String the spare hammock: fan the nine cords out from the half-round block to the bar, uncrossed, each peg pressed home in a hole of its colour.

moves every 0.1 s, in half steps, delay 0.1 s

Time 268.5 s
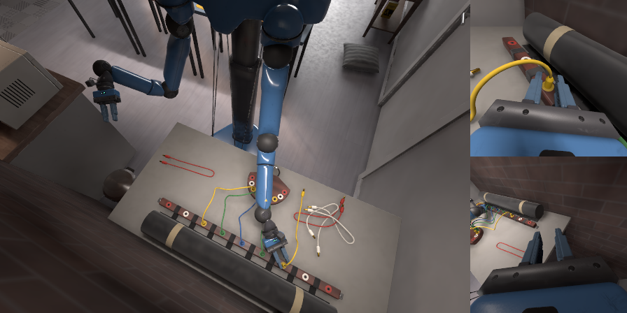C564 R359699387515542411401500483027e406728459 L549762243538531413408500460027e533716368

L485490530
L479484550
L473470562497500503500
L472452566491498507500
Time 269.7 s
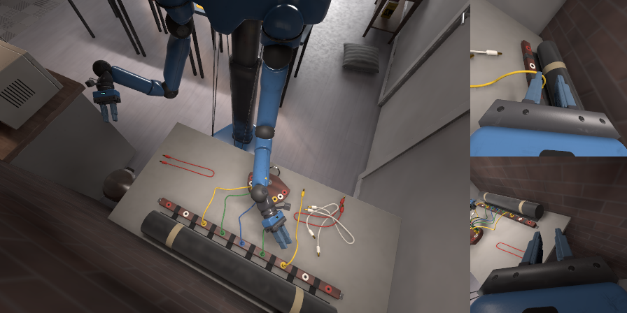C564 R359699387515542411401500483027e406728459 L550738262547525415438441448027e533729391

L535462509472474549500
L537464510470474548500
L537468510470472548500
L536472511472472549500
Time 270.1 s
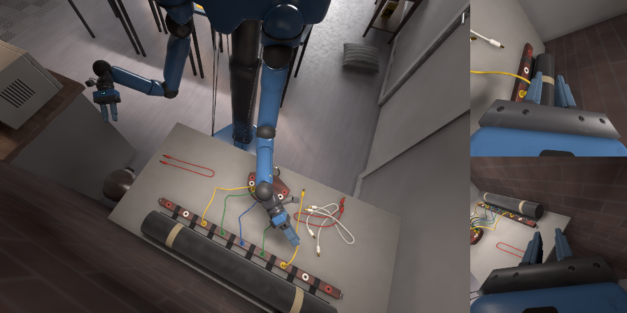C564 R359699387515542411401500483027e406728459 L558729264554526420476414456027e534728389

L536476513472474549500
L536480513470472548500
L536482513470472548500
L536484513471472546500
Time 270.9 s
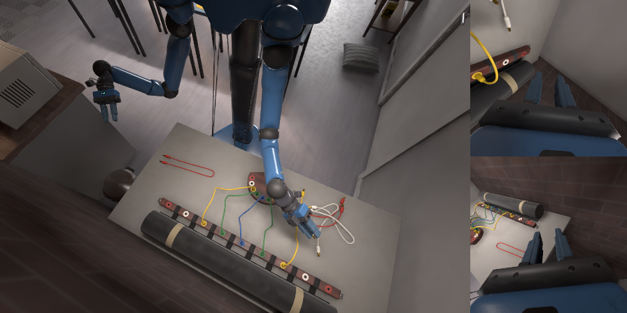C564 R359699387515542411401500483027e406728459 L573722270563537432554416504027e537726385

L531502518474466545500
L531504518474466545500
L530506517473466543500
L527510518473464543500
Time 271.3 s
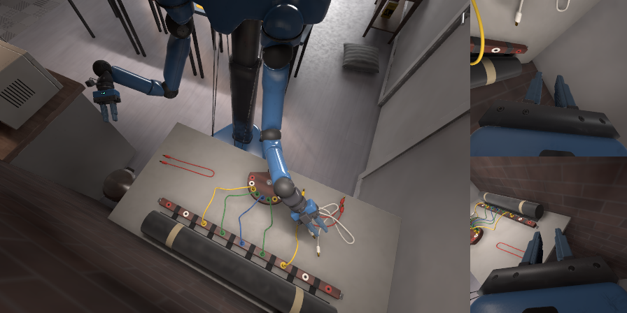C564 R359699387515542411401500483027e406728459 L581722273565546439574443536027e539725383

L526512520475462544500
L524514521475460542500
L523518523476460540500
L521522522476458540500
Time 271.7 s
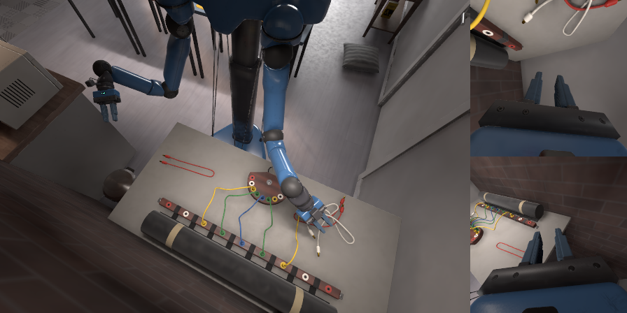C564 R359699387515542411401500483027e406728459 L586724278565556448572478566027e541724381

L520524524476456540500
L518526525479456539500
L515528526482454538500
L514530528482452536500
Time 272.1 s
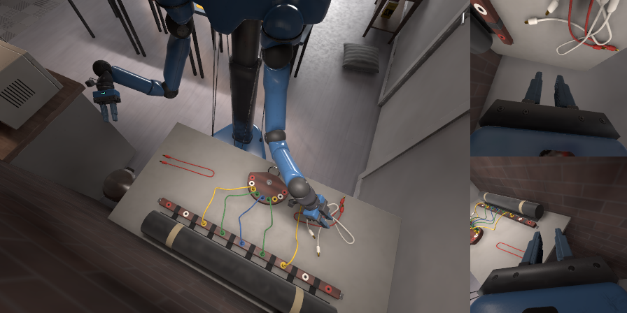C564 R359699387515542411401500483027e406728459 L591730283562567458548510587027e544723380

L512532527483450534500
L510534528484450532500
L506536531487448531500
L503538534489446530500
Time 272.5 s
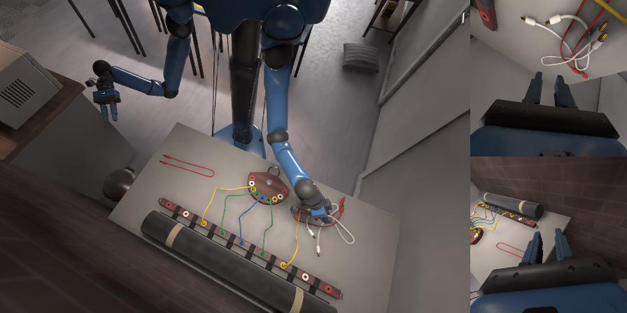C564 R359699387515542411401500483027e406728459 L593737289556578471507530595027e546722378

L499540532490446528500
L497540533493444525500
L493538536496442524500
L492538538497442523500
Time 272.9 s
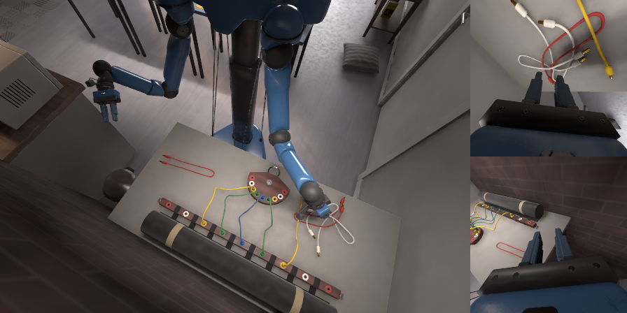C564 R359699387515542411401500483027e406728459 L593746296546588487461533586027e548721377

L490538537500442520500
L484538537503440519500
L483534534504446515500
L487530531506458511500
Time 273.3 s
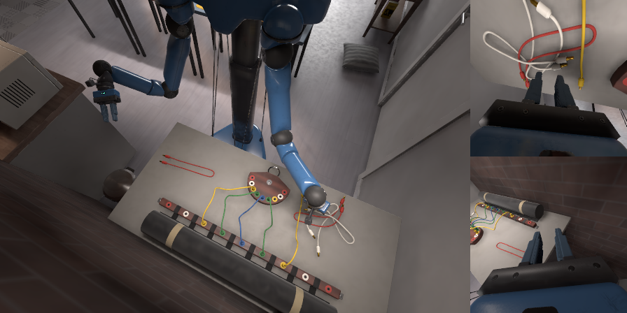C564 R359699387515542411401500483027e406728459 L591755305534594505423524559027e550720376

L491520522506474507500
L496508509504488502500
hold
hold
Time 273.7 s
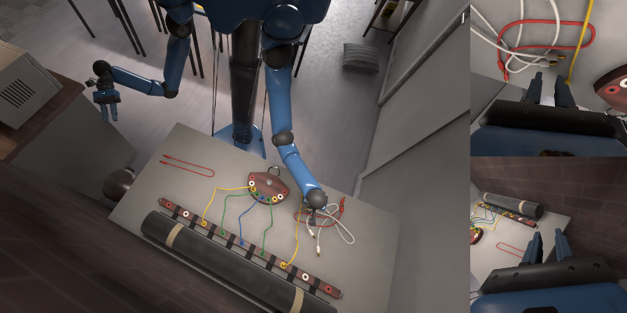C564 R359699387515542411401500483027e406728459 L589759309527595515411518541027e551719375

hold
R500494500 L500494500
R500482500e500482500 L500482500e499484502
R500466500e502466501 L500466500e499466502
R501454503e498456499 L500454500e500458500
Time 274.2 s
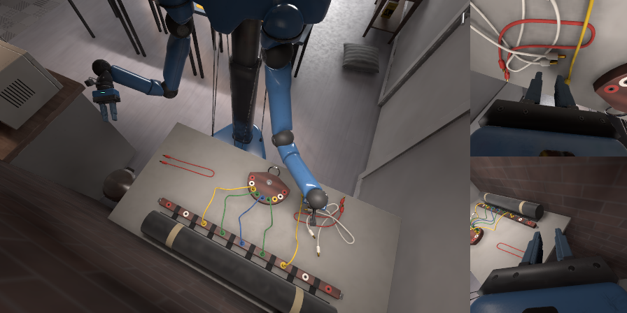C564 R359697387515542411401500483027e406727459 L589757309527595516411518541027e551718375

R501450503e494456498 L499448502e501458498
R500454500e496458498 L499454502e500460500
R500460500e500460500 L500460500e500460500
R500464500e504462502 L500466500e501460503
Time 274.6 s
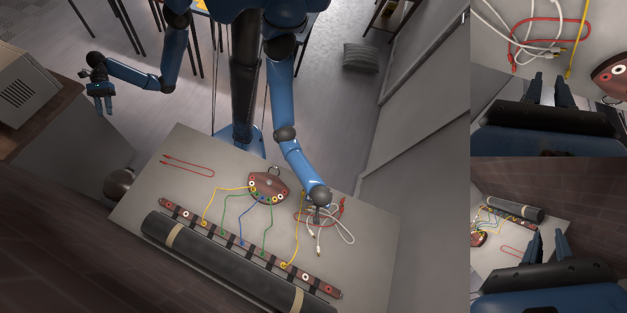C564 R359687387515542411401500483027e405717459 L589747309527595515411519541027e551709375

R500476500e509466504 L502476501e501464503
hold
hold
hold
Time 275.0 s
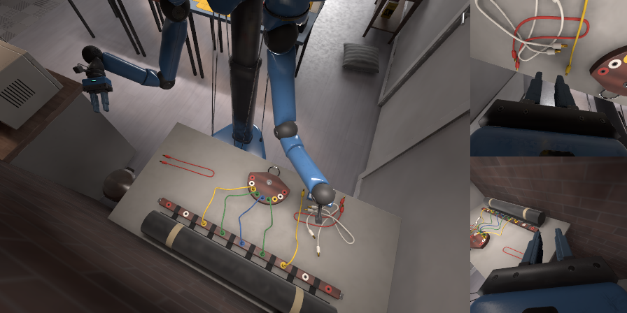C564 R359682387515542411401500483027e406710459 L589742309527595516411518541027e551702375

hold
hold
L494518508503498503500
L487538520508494506500
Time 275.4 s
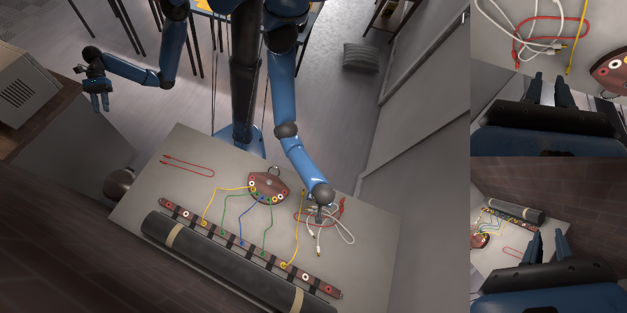C564 R359682387515542411401500483027e406711459 L589742309527595516411518541027e551702375

L481558533517492507500
L475570542520492509500
L477568544520494509500
L481556540518494508500
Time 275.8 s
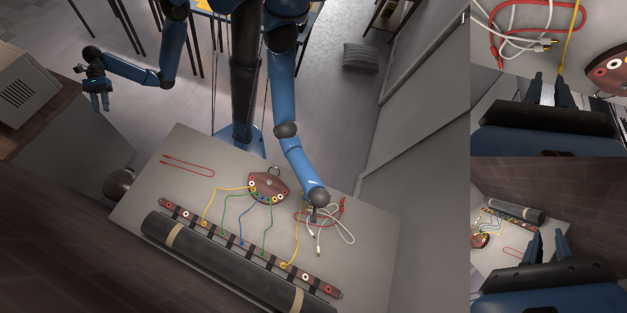C564 R359682387515542411401500483027e406711459 L585754316521594527408509538027e551703377

L487536529515496506500
L494520519509498504500
L498510510506500502500
L498504504
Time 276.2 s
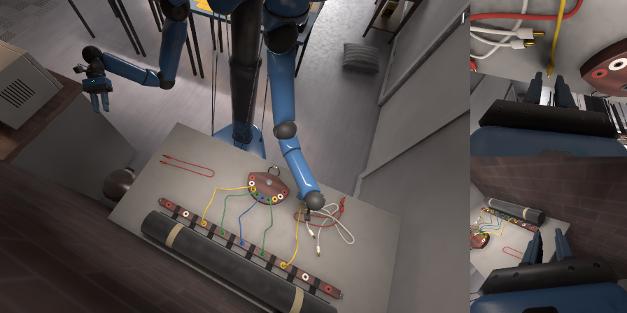C564 R359682387515542411401500483027e406711459 L582763322516591538407501536027e551703377

hold
hold
hold
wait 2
L502518505500498500500
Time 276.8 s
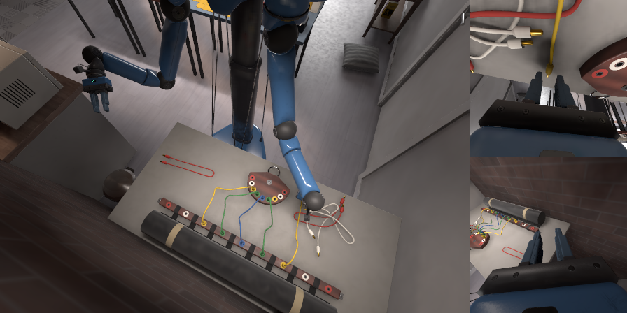C564 R359682387515542411401500483027e406711459 L582764323515591539407500536027e551703377

L503536508500496500500
L503538503
L500530500
L500520500
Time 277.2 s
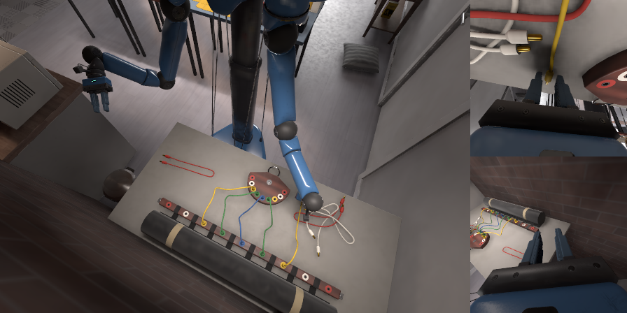C564 R359682387515542411401500483027e406711459 L582770324514591540406500535027e551703376

L500512500500500500500
hold
hold
hold
hold
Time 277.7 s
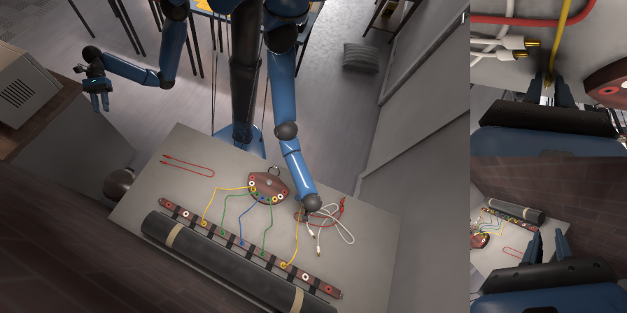C564 R359682387515542411401500483027e406711459 L582773324514591540406500535027e551702375

hold
L500500500500500500473
hold
hold
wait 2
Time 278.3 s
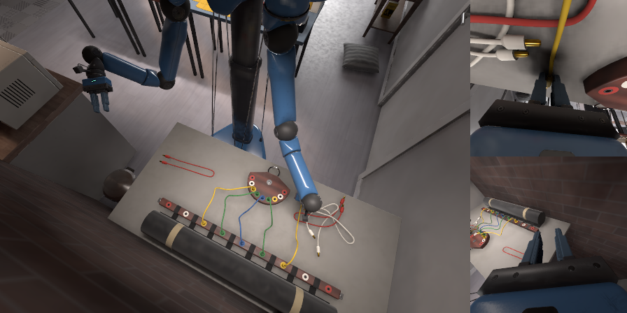C564 R359682387515542411401500483027e406711459 L582773324515591540406500535014e551702375

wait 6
L500502500
hold
hold
L497482501499500502500
L494464499497502507500
L484454497489506521500
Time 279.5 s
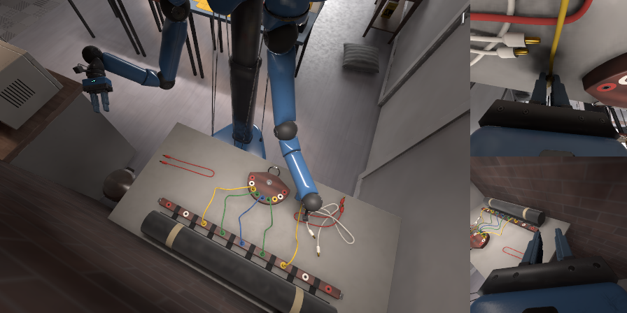C564 R359682387515542411401500483027e406711459 L581770324514591539406499535014e551702376

L473456497480512535500
L465462496474514541500
L459468493470514544500
L454472491466514544500
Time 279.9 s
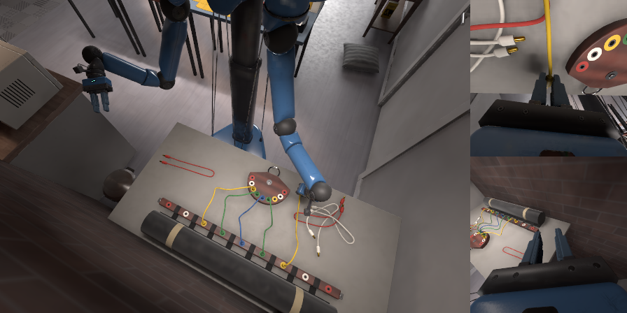C564 R359682387515542411401500483027e406711459 L575761323492597523412482545014e552706383

L449476491462512542500
L449478491458510541500
L449480491456510537500
L447480490453508534500
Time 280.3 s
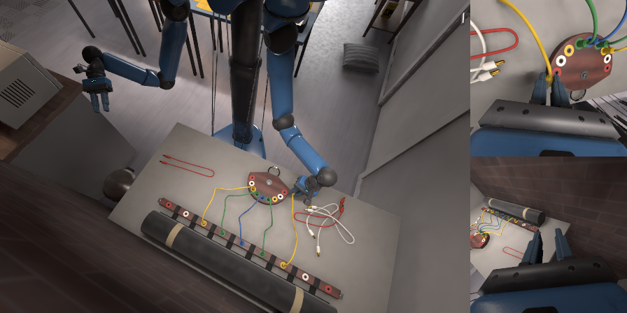C564 R359682387515542411401500483027e406711459 L564756321462593496425472560014e552711393

L447482490451504533500
L450484489450502531500
L454488491449500528500
L458492491446496525500
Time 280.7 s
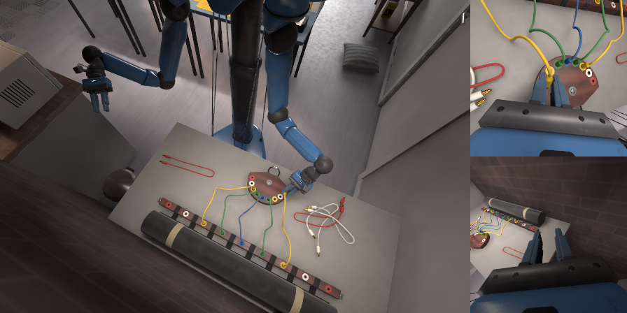C564 R359682387515542411401500483027e406711459 L553752318442574466433480572014e548715406

L463500490447494521500
L473510493455494518500
L483518495466494514500
L490522498482494507500
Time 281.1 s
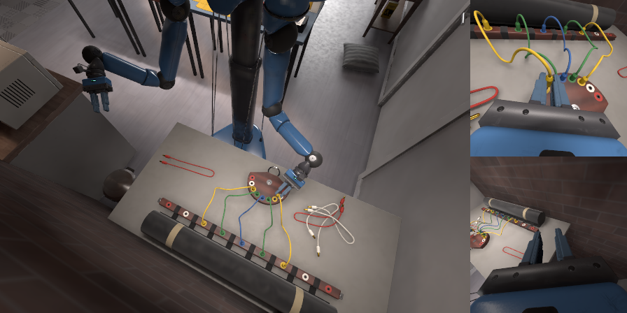C564 R359682387515542411401500483027e406711459 L546753317434547441432497573014e542717418

L496522500493498501500
L498516499
hold
L500502500
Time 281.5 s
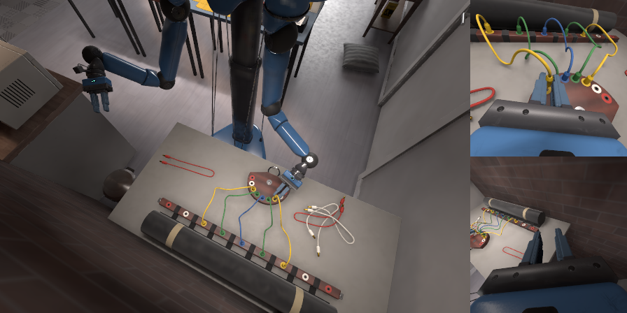C564 R359682387515542411401500483027e406711459 L545757316435542437431500572014e540718419

hold
hold
hold
hold
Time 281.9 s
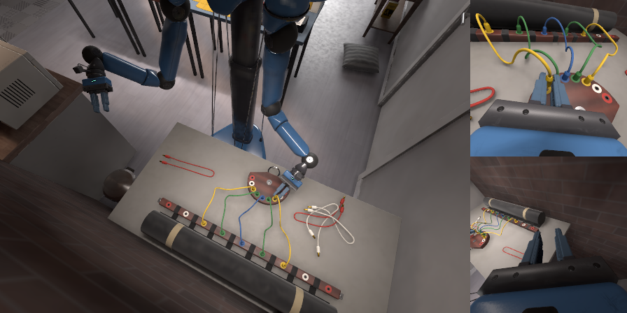C564 R359682387515542411401500483027e406711459 L545757316435542437431500572014e541718419

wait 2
L500502500
L500506500
L500510500
L500510500
